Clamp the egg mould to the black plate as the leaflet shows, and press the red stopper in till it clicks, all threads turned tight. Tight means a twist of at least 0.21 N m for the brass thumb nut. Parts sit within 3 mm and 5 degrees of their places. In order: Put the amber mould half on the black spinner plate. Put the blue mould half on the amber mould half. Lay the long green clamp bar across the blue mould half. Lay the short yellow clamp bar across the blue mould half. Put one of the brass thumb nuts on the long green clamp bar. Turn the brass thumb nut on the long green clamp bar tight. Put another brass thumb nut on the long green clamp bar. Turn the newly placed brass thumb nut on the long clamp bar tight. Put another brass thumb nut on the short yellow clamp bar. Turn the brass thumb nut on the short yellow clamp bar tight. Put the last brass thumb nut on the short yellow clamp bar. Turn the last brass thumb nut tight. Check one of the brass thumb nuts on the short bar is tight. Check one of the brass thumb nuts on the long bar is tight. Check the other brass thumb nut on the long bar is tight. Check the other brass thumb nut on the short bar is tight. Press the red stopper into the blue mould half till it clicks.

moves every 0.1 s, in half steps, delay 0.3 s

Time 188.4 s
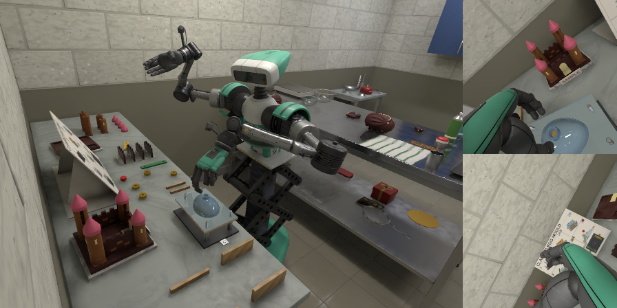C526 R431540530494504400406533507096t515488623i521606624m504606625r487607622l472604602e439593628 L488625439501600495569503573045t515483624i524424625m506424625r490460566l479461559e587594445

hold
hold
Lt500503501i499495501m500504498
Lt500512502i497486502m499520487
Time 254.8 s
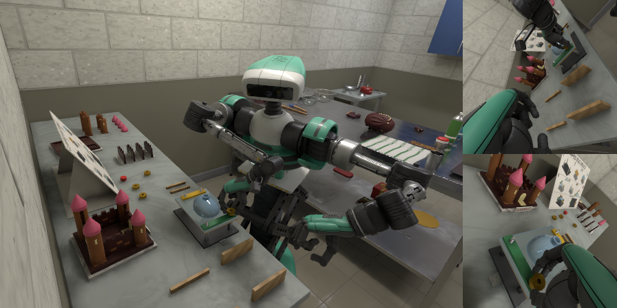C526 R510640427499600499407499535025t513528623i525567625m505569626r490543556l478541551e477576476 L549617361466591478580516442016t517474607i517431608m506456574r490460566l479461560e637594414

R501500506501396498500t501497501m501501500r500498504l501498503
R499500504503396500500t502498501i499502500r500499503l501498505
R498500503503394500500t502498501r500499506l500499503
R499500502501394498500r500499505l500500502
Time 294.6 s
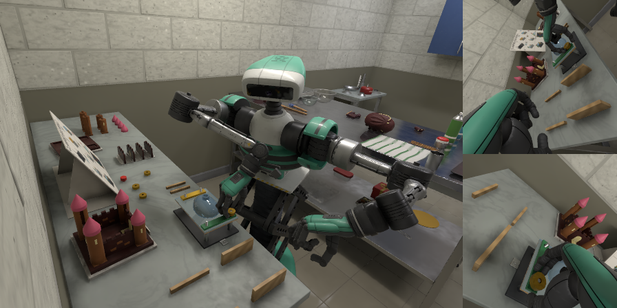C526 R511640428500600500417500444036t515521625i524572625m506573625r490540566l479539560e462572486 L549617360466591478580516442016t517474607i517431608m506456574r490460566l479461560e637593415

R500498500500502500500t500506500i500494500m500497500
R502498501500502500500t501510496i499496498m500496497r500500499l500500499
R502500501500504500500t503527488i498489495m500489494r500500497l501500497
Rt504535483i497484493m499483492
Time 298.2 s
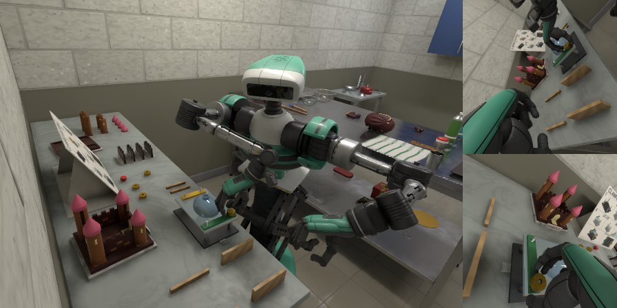C526 R511640427500600500401500485041t515519624i524575626m506575626r490540564l479538558e469576479 L549617361466591478580516442016t517474607i517431608m506456574r490460566l479461560e637593415

R474426515485498506500e498404546
R453424530473498512500e483402567
R436432539469496514500e460430577
R424440541472496514500e446454582
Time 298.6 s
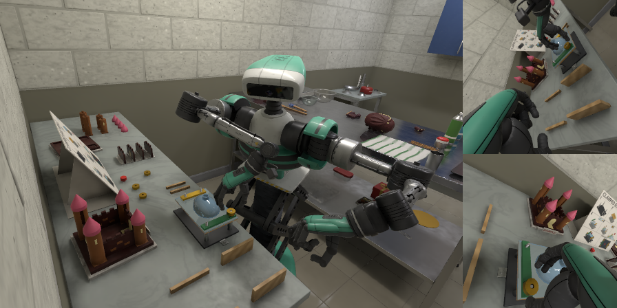C526 R509632427499600497401498485048t515515624i524578626m506579626r490540566l478539559e470570481 L549617360466591478580517442016t517474607i517431608m506456574r490460566l479461560e637593415

R416452542476496512500
R414458545477496510500
R411464546481496508500
R411468546488496506500e441506609
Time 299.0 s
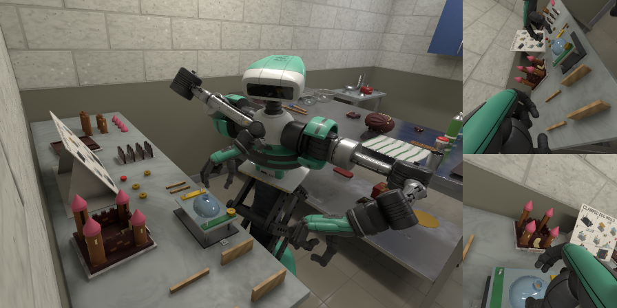C526 R495618435488596475403484484049t515515624i524578626m506579626r490540566l478539559e462554498 L549617361466591478580517442016t517474607i517431608m506456574r490460566l479461560e637593415

R409474545492496504500e448516613
R408480543496496502500e451532616
R406484545502496501500
R405490544506494499500
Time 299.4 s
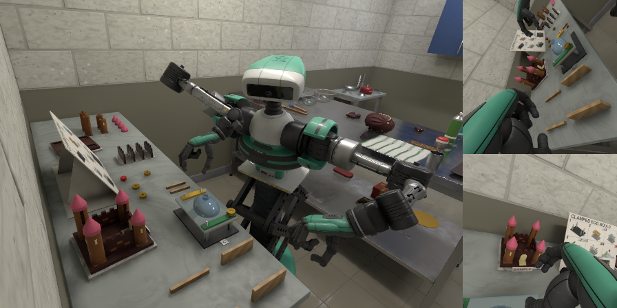C526 R475610444485591463404477483049t515515624i524578626m506579626r490540566l478539559e448553520 L549617361466591478580517442016t517474607i517431608m506456574r490460566l479461560e637593415

R405498544510494497500
R403506543515496494500
R406518539520496493500
R411532539525496494500
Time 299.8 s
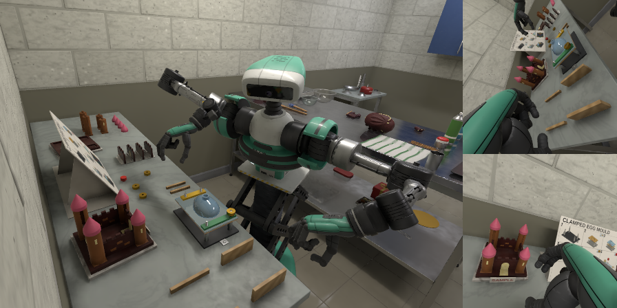C526 R455607454486592463405477478049t515515624i524579626m506579626r490540566l478539559e439563546 L549617361465591478580517442016t517474607i517431608m506456574r490460566l479461560e637594415

R419550535528496493500
R428564529529496492500
R443580523526498492500e497520508
R458590516522498494500e497510498
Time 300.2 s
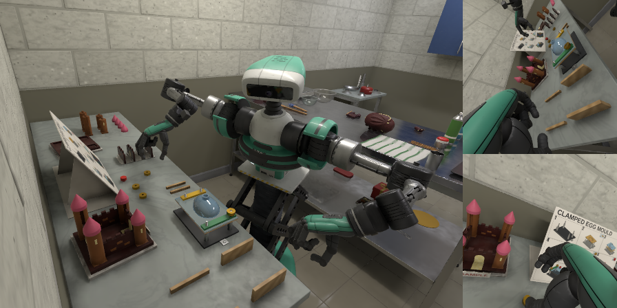C526 R435613464493597478405487472049t515515624i524579626m506579626r490540566l478539559e437576562 L549617361466591478580516442016t517474607i517431608m506456574r490460566l479461560e637594415

R473594510515498496500
R485594506511500498500
R492582504506500499500
R496564502e494522495
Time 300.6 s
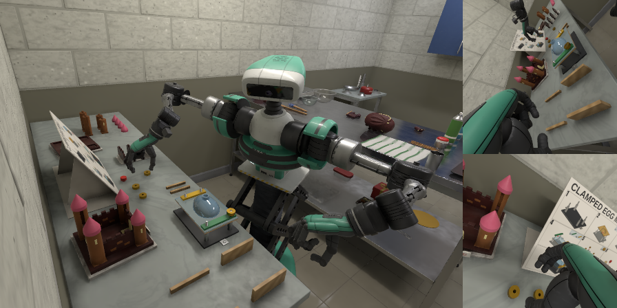C526 R424631469499600496405498468049t515515624i524579626m506579626r490540566l478539559e437581564 L549617361466591478580516442016t517474607i517431608m506456574r490460566l479461560e637593415

R500534503500500500500e497518498
R502510501
hold
hold
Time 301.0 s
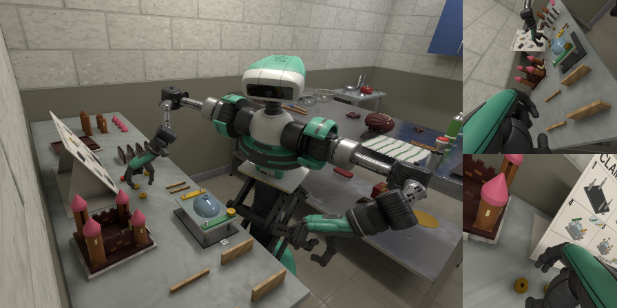C526 R422648470500600500405500468049t515515624i524579626m506579626r490540566l478539559e435586562 L549617361466591478580516442016t517474607i517431608m506456574r490460566l479461560e637593415

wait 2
R503520492
R506542485
R506548489
R502540497
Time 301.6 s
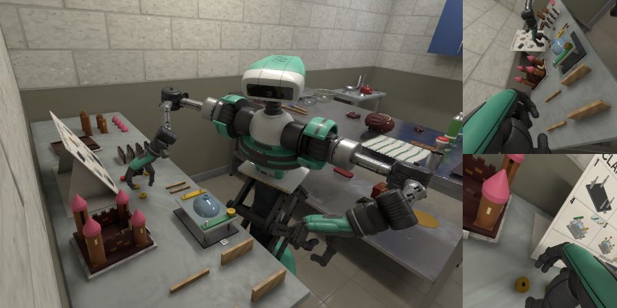C526 R422648470500600500405500468049t515515624i524579626m506579626r490540566l478539559e435586562 L549617361466591478580516442016t517474607i517431608m506456574r490460566l479461560e637594415

R500522500
hold
hold
hold
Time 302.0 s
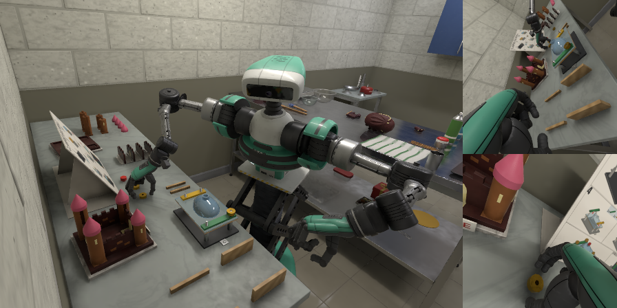C526 R423658468500600500405500468049t515515624i524579626m506579626r490540566l478539559e434588558 L549617360466591478580516442016t517474607i517431608m506456574r490460566l479461560e637594414

Rt500506500i500494500m500494500
Rt500512500i500488500m500488500
Rt500512500i500488500m500487500
Rt500511500i500487500m500487500
Rt500509500i500494500m500494500
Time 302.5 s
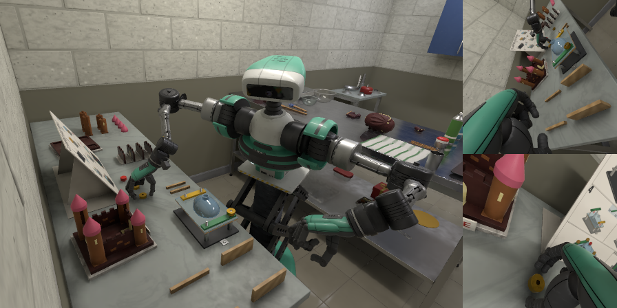C526 R423658468500600500405500468043t515518624i524575626m506576626r490540566l478539559e434588558 L549617361466591478580516442016t517474607i517431608m506456574r490460566l479461560e637594415

Rt500499500i500499500m500498499
Rt501506498i499498499m500496498r500500499
Rt501512496i499495498m500493497r500500497l501500497
Rt502517495i499493497m500492496
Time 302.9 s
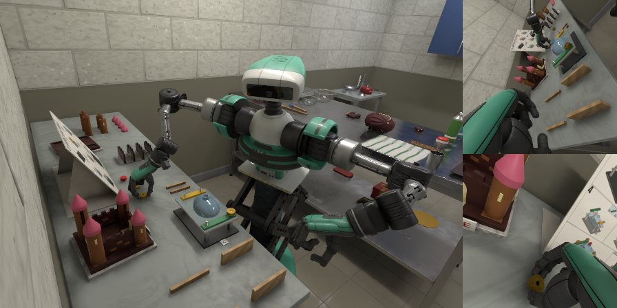C526 R423658468500600500405500468024t515526625i524564626m506566627r490540566l478539559e434588558 L549617361466591478580516442016t517474607i517431608m506456574r490460566l479461560e637594415

Rr500500497
Rt501516496i499492498m499490497r500500497l501500498
Rl501500498
Rr500500497l500500498
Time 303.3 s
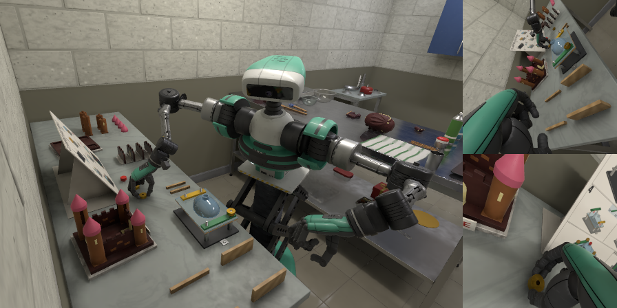C526 R423658468500600500405500468022t515527624i524563625m507565625r490540563l479539557e434588558 L549617361466591478580516442016t517474607i517431608m506456574r490460566l479461560e637594415

Rl500500498
Rr499500497l500500498
R500490500
R500472500r500501498l500501498
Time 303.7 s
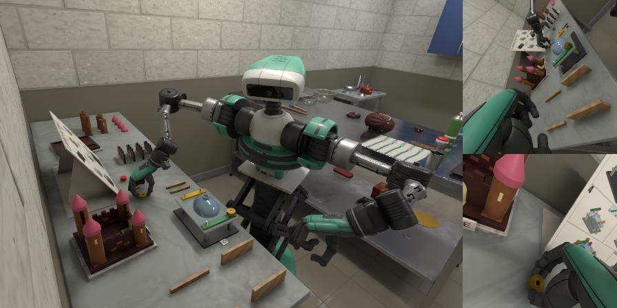C526 R423658468500600500405500468022t515527624i524563625m506565626r491540560l479539554e434588558 L549617361466591478580516442016t517474607i517431608m506456574r490460566l479461560e637594415

R503450500
R504428498499496504500
R512412491497490510500r499501499l500501499
R524404485497482518500
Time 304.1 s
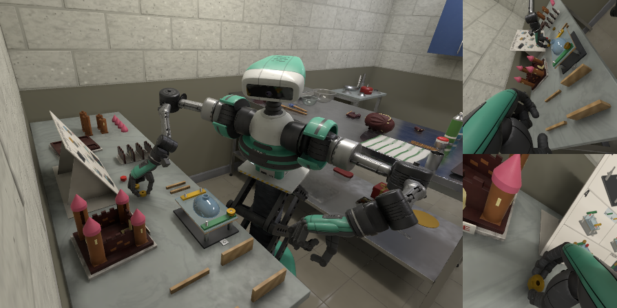C526 R423654468500600500405500468022t515527624i524563625m506565626r490540557l479540552e434588558 L549617361466591478580516442016t517474607i517431608m506456574r490460566l479461560e637594415

R538404476495472524500
R550412467490464527500t500517495r500502499l500501500e504476501
R558424459487456528500
R564438455486452525500
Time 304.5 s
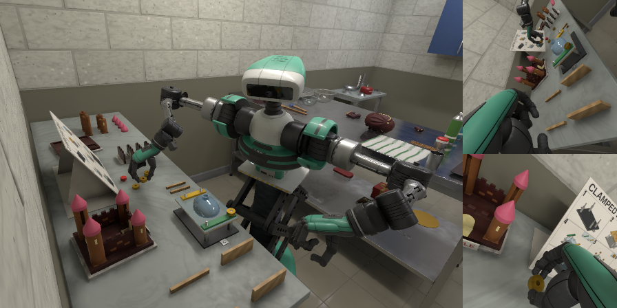C526 R426635465490599497409490459022t515527624i524563625m506565626r490541556l478541551e435585560 L549617361466591478580516442016t517474607i517431608m506456574r490460566l479461560e637594415

R568454453487448520500
R570464450486446515500
R571470448487446510500e501492496
R572476447491444506500e501488488
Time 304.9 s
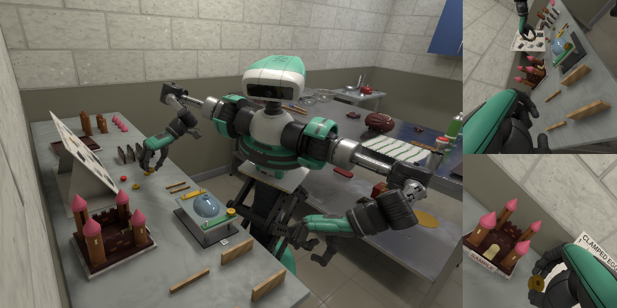C526 R439619455474595482432469434022t515527624i524563625m506565626r490543556l478542551e436581560 L549617361466591478580516442016t517474607i517431608m506456574r490460566l479461560e637593415

R572482444496442502500e499486482
R570490443498442499500
R569496441505444496500
R569502441511444496500
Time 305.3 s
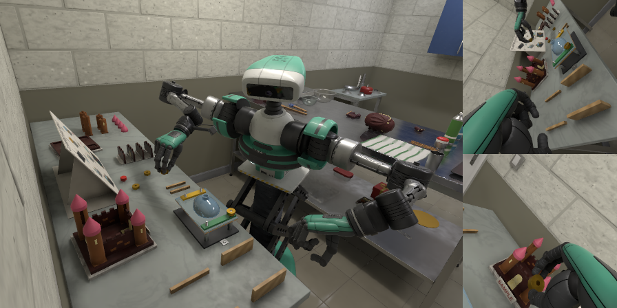C526 R454613443477591465466459415022t515527624i524563625m506565626r490543556l478542551e436579558 L549617361466591478580516442016t517474607i517431608m506456574r490460566l479461560e637593415

R567508440515446496500
R564512441520448497500e509468414
R562518444526450499500
R558528446530452503500
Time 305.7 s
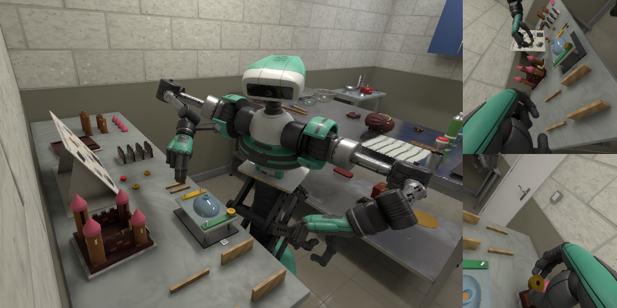C526 R470612430494593465504465406022t515527624i524563625m506565626r490543556l478542551e435574549 L549617361466591478580516442016t517474607i517431608m506456574r490460566l479461560e637593415

R554542451531456506500
R548556459528462509500
R534562471521472508500e524518421
R518558486514484505500
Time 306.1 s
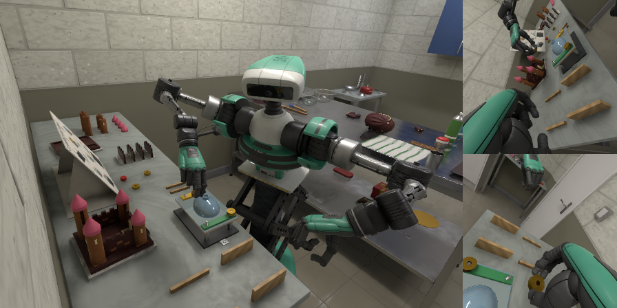C526 R483618419502599484539484409022t515527624i524563625m506565626r490543556l478542551e437570528 L549617361466591478580516442016t517474607i517431608m506456574r490460566l479461560e637593415

R507540498505494504500
R502516501
hold
hold
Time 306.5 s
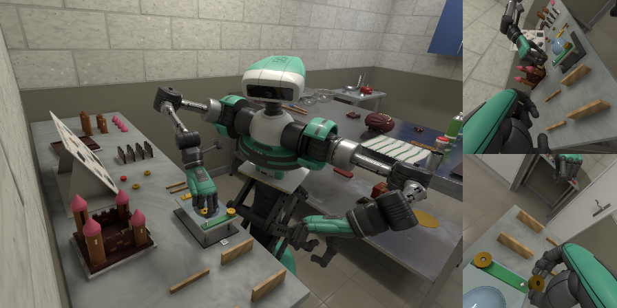C526 R489631414499600499555500416022t515527624i524563625m506565626r490543556l478542551e442574510 L549617360466591478580516443016t517474607i517431608m506456574r490460566l479461560e637594414

hold
R506508499497500500500
R510516500494500501500
R510520500494500501500
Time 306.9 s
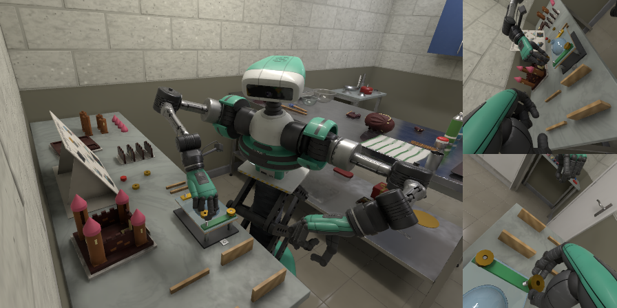C526 R489632414498600498555500417022t515527624i524563625m506565626r490543556l478542551e442575510 L549617361466591478580516442016t517474607i517431608m506456574r490460566l479461560e637594414

R504518501
R502516501
R500512500
R500512500
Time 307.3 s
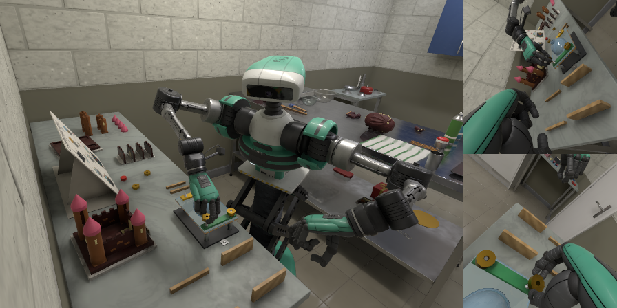C526 R491635413498600495555497417022t515527624i524563625m506565626r490543556l478542551e442575509 L549617361466591478580516442016t517474607i517431608m506456574r490460566l479461560e637594414

R500510500
R500506500t501516496m500490496
hold
hold
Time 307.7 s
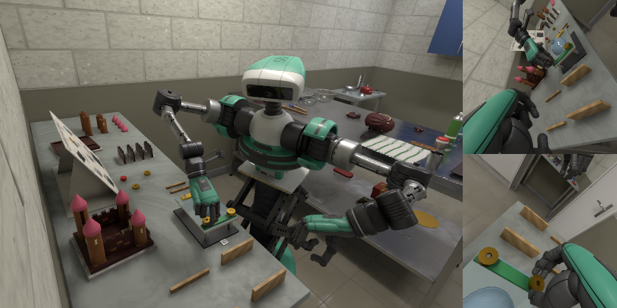C526 R491638413498600495555497417022t515527624i524563625m506565626r490543556l478542551e441577509 L549617361466591478580516442016t517474607i517431608m506456574r490460566l479461560e637594414

R498502499500530500500t501518495e516452502
R497500500500560497500
R498500503500574497500e530436497
R499502502500580497500e515484486
R499502502501586496500t502517495m500488495e510506477
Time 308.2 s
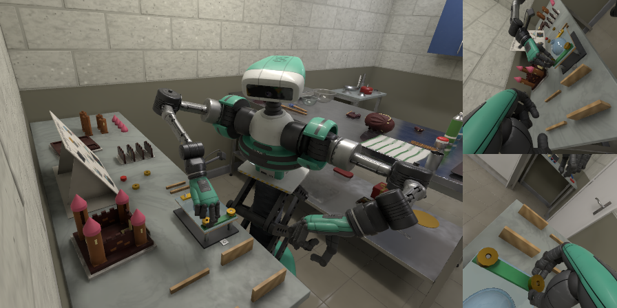C526 R491639413498600496548497412022t515526624i524562625m506564626r490543556l478542551e442573509 L549617361466591478580516442016t517474607i517431608m506456574r490460566l479461560e637594414

R497500500501594496500
R499500502501602498500
R499498502503608500500e561484435
R499498502503610500500
